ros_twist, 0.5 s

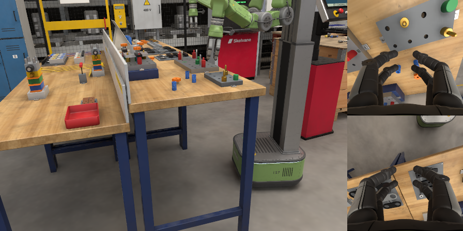R 511 -406 1071, 0 0 -100, 0 100 0, 36, tips 18 -26 146, 18 26 147, -18 26 147, -18 -26 147. L 481 440 997, 14 0 -99, 6 100 1, 31, tips 18 23 147, 18 -23 147, -18 -23 146, -18 23 146. Base. Camera 666 1796 1225, 1 -93 -37, -100 0 -4

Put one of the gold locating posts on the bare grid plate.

right_twist: {linear: {x: 0.000, y: 0.001, z: 0.000}, angular: {x: 0.00, y: 0.00, z: 0.00}}
right_gripper: {position: 0.035}
right_thumb: {thumb_x: 0.000, thumb_y: 0.000, thumb_z: 0.000}
right_index: {index_x: 0.000, index_y: 0.000, index_z: 0.000}
right_middle: {middle_x: 0.000, middle_y: 0.000, middle_z: 0.000}
right_ring: {ring_x: 0.000, ring_y: 0.000, ring_z: 0.000}
left_twist: {linear: {x: -0.050, y: 0.219, z: -0.013}, angular: {x: -0.02, y: -0.11, z: 0.12}}
left_gripper: {position: 0.031}
left_thumb: {thumb_x: 0.000, thumb_y: 0.000, thumb_z: 0.000}
left_index: {index_x: 0.000, index_y: 0.000, index_z: 0.000}
left_middle: {middle_x: 0.000, middle_y: 0.000, middle_z: 0.000}
left_ring: {ring_x: 0.000, ring_y: 0.000, ring_z: 0.000}
cmd_vel: {linear: {x: 0.000, y: 0.000}, angular: {z: 0.000}}
